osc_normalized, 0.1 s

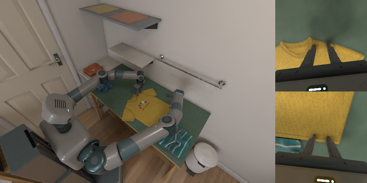R 791 -320 15, 1 0 -100, 100 7 1, 41. L 762 68 15, 0 4 -100, 100 7 0, 41. Base. Camera 75 -496 995, 52 44 -73, 66 -75 2

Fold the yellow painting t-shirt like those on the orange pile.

[0.002, -0.001, 0.005, -0.001, 0.009, -0.001, 0.47, -0.006, 0.000, 0.012, 0.002, -0.003, 0.001, 0.47, 0.000, 0.000, 0.000]
